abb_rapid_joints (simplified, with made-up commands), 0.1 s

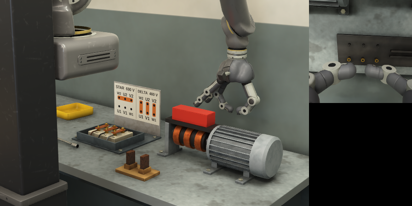R joints 27 59 24 90 -45 42 -88, 658 -106 129, 4 1 -100, 0 100 1, 13, tips 0 -19 158, 30 125 157, 0 17 160, -30 125 157. Torso joints 940. Base. Camera -714 -910 573, 74 62 -26, 64 -77 1
MoveAbsJ [27.5,59.3,23.9,89.6,-45.0,42.1,-87.6], v10, fine, tool0;
g_MoveTo 12.9;
Set_thumb [0.0,-19.1,158.3];
Set_index [30.3,124.9,156.7];
Set_middle [0.0,17.0,160.4];
Set_ring [-30.3,124.6,156.6];
Set_torso [940.4];
Set_base [0.0,0.0,0.0];

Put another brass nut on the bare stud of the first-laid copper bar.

MoveAbsJ [27.1,65.7,23.3,80.6,-45.5,44.0,-91.2], v400, fine, tool0;
g_MoveTo 12.6;
Set_thumb [0.0,-19.3,158.3];
Set_index [30.3,124.8,156.8];
Set_middle [0.0,16.4,160.1];
Set_ring [-30.3,124.4,156.8];
